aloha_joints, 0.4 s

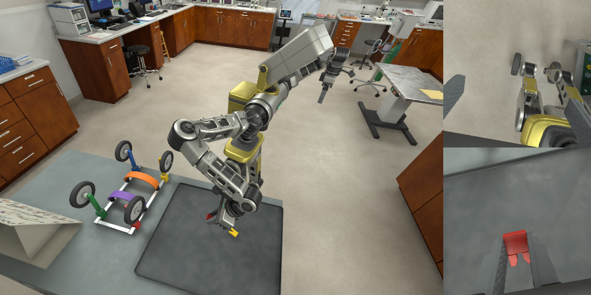R joints 60 120 -84 120 -97 100 -16, 78 -545 181, -57 -17 -81, -29 96 1, 23. L joints 116 65 -72 128 -53 113 -107, 266 240 388, 0 0 -100, 0 -100 0, 110. Torso joints 478. Base. Camera 275 -874 883, -34 66 -67, 86 50 5
[2.033, 1.133, -1.265, 2.238, -0.924, 1.978, -1.865, 1.00, 1.044, 2.103, -1.471, 2.094, -1.691, 1.742, -0.282, 0.21, 0.478, 0.000, 0.000, 0.000]

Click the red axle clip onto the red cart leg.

[2.034, 1.131, -1.265, 2.235, -0.922, 1.980, -1.864, 1.00, 0.684, 2.130, -1.573, 1.969, -1.843, 1.726, -0.340, 0.00, 0.477, 0.000, 0.000, 0.000]
